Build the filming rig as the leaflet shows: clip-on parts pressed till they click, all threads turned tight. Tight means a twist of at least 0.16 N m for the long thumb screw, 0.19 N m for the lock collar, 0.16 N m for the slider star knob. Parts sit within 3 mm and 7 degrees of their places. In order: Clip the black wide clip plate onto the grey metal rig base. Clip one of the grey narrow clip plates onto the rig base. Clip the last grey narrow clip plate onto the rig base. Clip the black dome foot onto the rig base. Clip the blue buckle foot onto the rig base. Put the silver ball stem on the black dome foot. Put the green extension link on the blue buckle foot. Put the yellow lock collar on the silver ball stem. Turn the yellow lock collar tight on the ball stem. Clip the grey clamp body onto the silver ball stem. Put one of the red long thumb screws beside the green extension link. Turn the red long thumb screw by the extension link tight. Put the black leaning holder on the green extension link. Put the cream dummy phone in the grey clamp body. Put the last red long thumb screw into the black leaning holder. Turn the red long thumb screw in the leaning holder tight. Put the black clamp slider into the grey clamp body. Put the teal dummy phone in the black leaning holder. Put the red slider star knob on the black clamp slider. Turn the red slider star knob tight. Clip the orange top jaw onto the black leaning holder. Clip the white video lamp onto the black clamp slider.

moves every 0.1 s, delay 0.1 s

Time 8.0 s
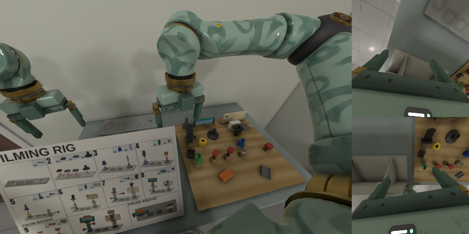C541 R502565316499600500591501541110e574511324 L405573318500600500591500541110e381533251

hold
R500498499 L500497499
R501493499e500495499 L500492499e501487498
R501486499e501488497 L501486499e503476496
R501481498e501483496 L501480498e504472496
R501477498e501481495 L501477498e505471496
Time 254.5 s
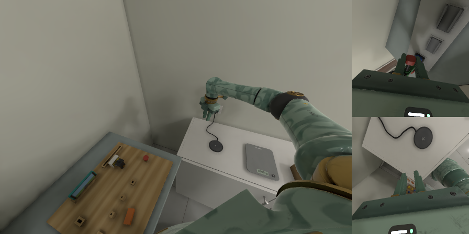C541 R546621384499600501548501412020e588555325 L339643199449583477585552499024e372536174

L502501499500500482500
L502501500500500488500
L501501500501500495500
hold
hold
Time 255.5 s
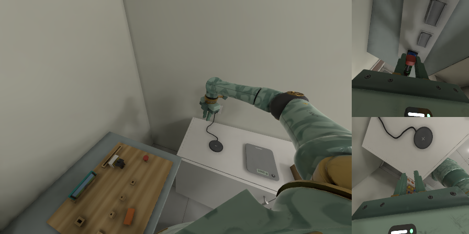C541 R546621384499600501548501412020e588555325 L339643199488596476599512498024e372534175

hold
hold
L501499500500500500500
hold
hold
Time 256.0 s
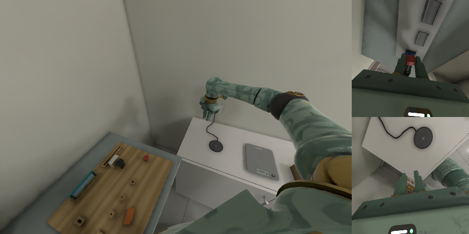C541 R546621384499600501548501412020e588555325 L339643199495597476600505498024e372536175

hold
L500500500500500499516
hold
L501499499500500500500
hold
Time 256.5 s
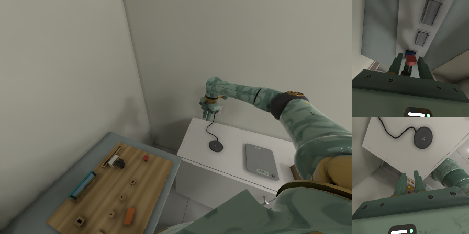C541 R546621384499600501548501412020e588555325 L339643200496597476600504498040e372536175

hold
L500500500
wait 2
L502490502500500498500
L503479505
L504472509501498499500
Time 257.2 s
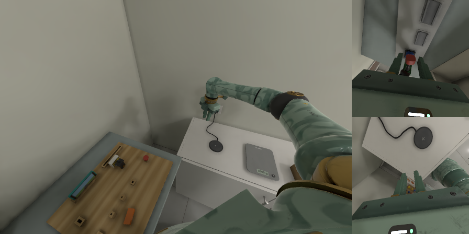C541 R546621384499600501548501412020e588555325 L340642200497597476600503498040e372535175

L507472514501495501500
L517483528502491502500
L528495544503487502500
L532501552503486502500
L533503553503487502500
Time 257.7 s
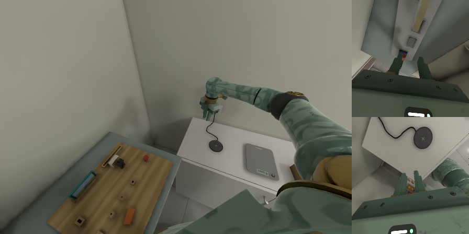C541 R546621384499600501548501412020e588555325 L347631213498598479599505512040e373531175

L533503553503487502500
L532503553503486502500
L532503553503486501500
L533503553504486501482
L534502552504486502500
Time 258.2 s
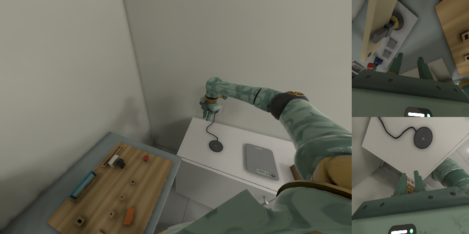C541 R546621384499600501548501412020e588555325 L365633242499599484593507537040e369549185

L534502551503486502500e500533539
L534502552503486501500
L534502553503486501500
L533503552503486501500
L533503552504486501500
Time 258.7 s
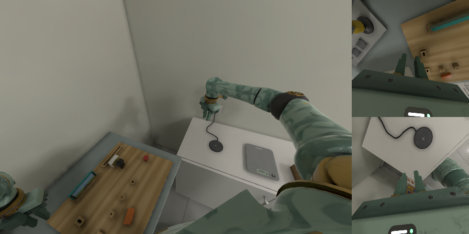C541 R546621384499600501548501412020e588555325 L385634271500599489580507560022e370568207

L533503552504486501500
L533502552503486500500
L533502552503485500500
L533502552504485501500
L534503552504486500500
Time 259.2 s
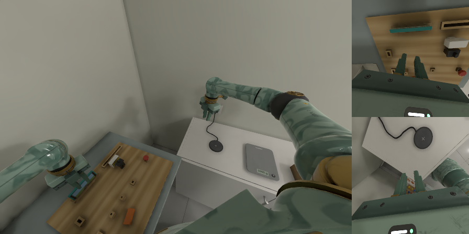C541 R546621384499600501548501412020e588555325 L403635301501600494560504580022e380577235

L533504551503486499500
L531505548503487500500
L526507541503490500500
L516512526502494500500
L506517511502497500500
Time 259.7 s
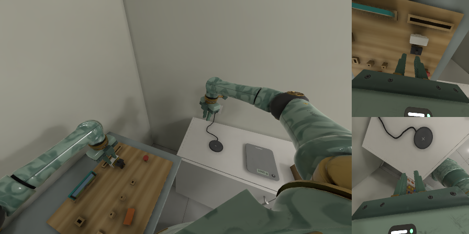C541 R546621384499600501548501412020e588555325 L421638327502600499540500592022e398578259

L501513502
hold
hold
hold
hold
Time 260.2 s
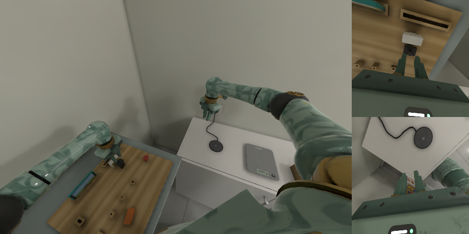C541 R546621384499600501548501412020e588555325 L423643330502600500537499593022e402580261

hold
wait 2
L498509500500500501500
L497518500499499502500
L498520499
L499517499
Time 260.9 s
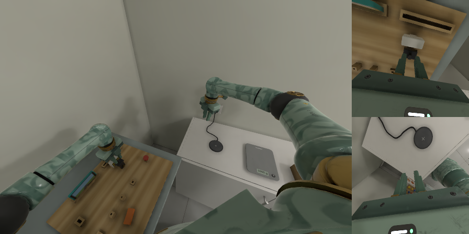C541 R546621384499600501548501412020e588555325 L422648331500600500536500593022e404581261

L500510499
hold
hold
hold
L500500500500500500478
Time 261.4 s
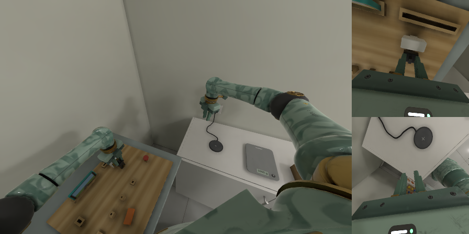C541 R546621384499600501548501412020e588555325 L422652330500600500536500593022e406583261

hold
hold
hold
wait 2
L500488500
L500476500
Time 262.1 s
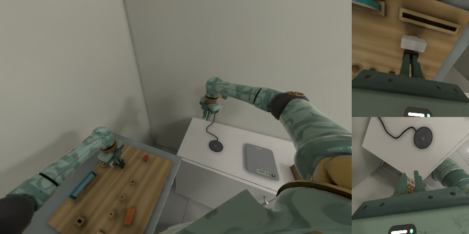C541 R546621384499600501548501412020e588555325 L422651330500600499536500593007e406583261

L500469499
L498468497500499500500
L488471487500497500500
L476475474500496500500
L467479463500496500500
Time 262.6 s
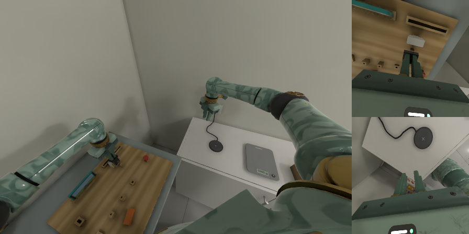C541 R546621384499600501548501412020e588555325 L418635326500600501534500594007e397578258

L461482457499495500500
L460484455499494500500
L460485456499495501500
L459485456499495501500e474487454
L459484455499495500500e478486453
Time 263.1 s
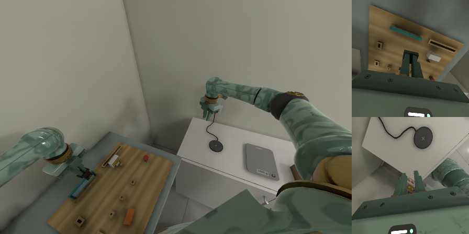C541 R546621384499600501548501412020e588555325 L397625304498600501525499597007e378572237

L460484454499495500500
L460485455499494500500
L460485455499494501500
L460485456499495501500
L460485456500495500500
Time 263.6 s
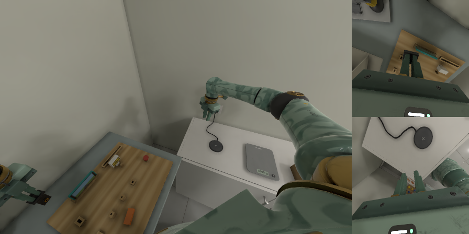C541 R546621384499600501548501412020e588555325 L375617279497600500515500599007e368562210

L459484456500495500500
L460484457499495501500
L461485457499495501500
L463487459500495501500
L468490464500495500500
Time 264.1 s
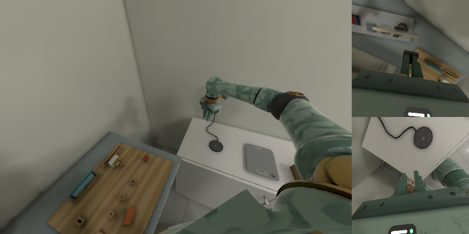C541 R546621384499600501548501412020e588555325 L352609256497600500505500600007e368546187

L477498474
L487506485
L494505494
hold
L500500499
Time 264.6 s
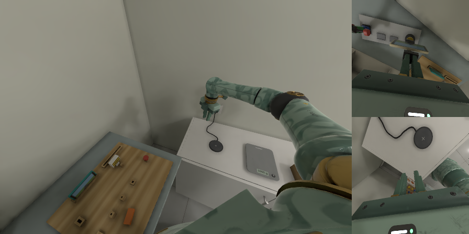C541 R546621384499600501548501412020e588555325 L344609246497600500502500600007e370539179

hold
L500500500
hold
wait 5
L501499498500499501500
L502500497501499501500
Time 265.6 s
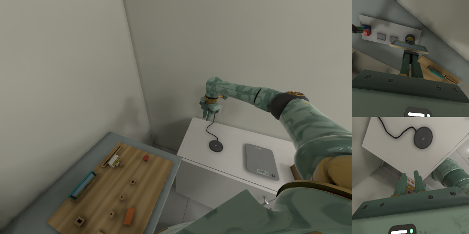C541 R546621384499600501548501412020e588555325 L343609246496600500502500600007e370539180

L502502498
L501504499
L500505500
L500505500
L500505500
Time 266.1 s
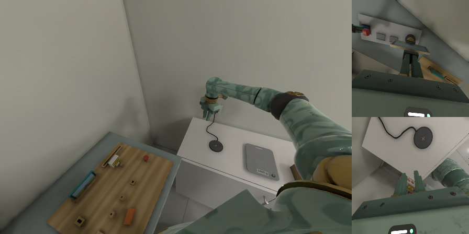C541 R546621384499600501548501412020e588555325 L344611245496600501501499600007e370538179

L500505500
L500505500
L500505500
L500505499
L500505499
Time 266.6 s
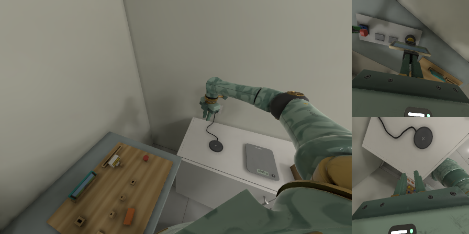C541 R546621384499600501548501412020e588555325 L344614246496600501501499600007e370539180

L500505499
L500505500
L500505500
L500505500
L501505500
